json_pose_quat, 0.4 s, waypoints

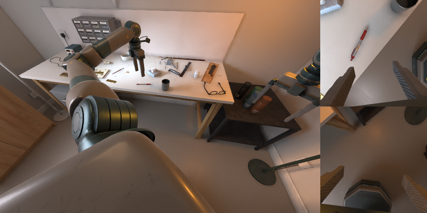R 721 31 193, 0 0 -100, 0 -100 0, 128. L 371 725 165, 0 -1 -100, 3 -100 1, 83. Camera 99 68 595, 37 53 -76, 82 -57 0
{"right": {"position": [0.721, 0.031, 0.193], "rotation": [0.001, 1.000, 0.000, -0.001], "gripper": 0.128}, "left": {"position": [0.371, 0.725, 0.165], "rotation": [0.005, 1.000, 0.015, -0.002], "gripper": 0.083}}

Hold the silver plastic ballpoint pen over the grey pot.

{"left": {"position": [0.375, 0.768, 0.127], "rotation": [0.002, 0.870, 0.494, 0.000], "gripper": 0.074}}
